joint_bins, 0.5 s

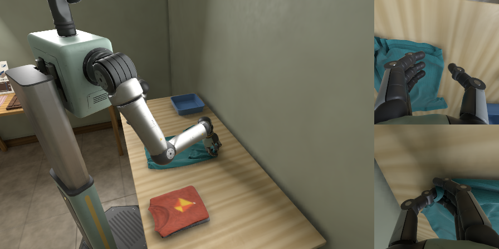R joints 6 22 -6 83 -29 -68 -114, 553 -356 37, 30 -17 -94, -82 46 -34, 0, tips 0 -5 143, 23 1 144, 0 12 148, -23 3 144. L joints 63 17 -105 104 -72 -32 55, 355 30 88, 4 -2 -100, 48 87 0, 47, tips 0 33 145, 23 -32 147, 0 -31 147, -23 -31 147. Torso joints 918. Base. Camera -286 -853 897, 62 53 -57, 65 -76 0

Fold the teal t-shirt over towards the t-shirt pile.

110 131 135 146 126 128 129 0 128 128 128 128 128 128 128 128 128 128 128 128 125 122 121 140 124 120 149 95 128 128 128 128 128 128 128 128 128 128 128 128 128 154 135 126
